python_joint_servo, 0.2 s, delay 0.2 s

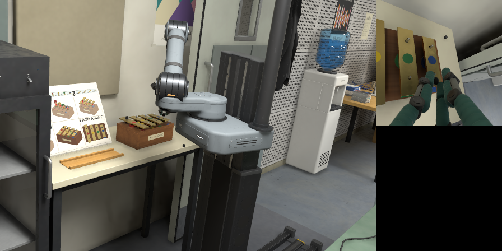R joints 8 113 46 131 12 -58 106, -32 -471 157, -36 -71 -60, -27 -54 80, 17. Torso joints 792. Base. Camera 944 1162 690, -54 -79 -30, -84 53 12
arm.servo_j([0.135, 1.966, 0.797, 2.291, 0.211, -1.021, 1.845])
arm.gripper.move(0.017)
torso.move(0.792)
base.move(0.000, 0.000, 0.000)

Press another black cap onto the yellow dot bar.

arm.servo_j([0.018, 1.850, 0.796, 2.291, 0.277, -1.017, 1.841])
arm.gripper.move(0.014)
